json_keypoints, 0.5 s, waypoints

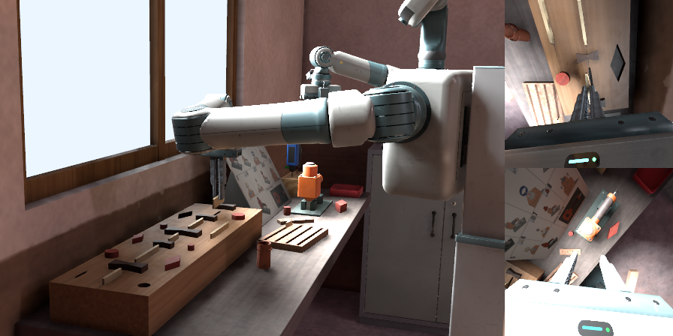R 544 -421 289, 0 0 -100, -73 -68 0, 56. L 635 46 143, 1 -6 -100, 97 24 -1, 6. Base. Camera -373 1515 528, 51 -84 -17, -85 -52 2
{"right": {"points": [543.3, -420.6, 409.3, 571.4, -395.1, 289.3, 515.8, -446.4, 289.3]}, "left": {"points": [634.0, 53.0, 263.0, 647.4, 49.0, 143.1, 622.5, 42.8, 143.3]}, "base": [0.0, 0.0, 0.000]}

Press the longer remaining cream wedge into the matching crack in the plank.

{"right": {"points": [543.3, -420.9, 409.2, 571.3, -395.3, 289.2, 515.7, -446.6, 289.2]}, "left": {"points": [639.7, 57.6, 243.1, 651.2, 53.1, 123.3, 631.8, 48.1, 123.3]}, "base": [0.0, 0.1, 0.000]}
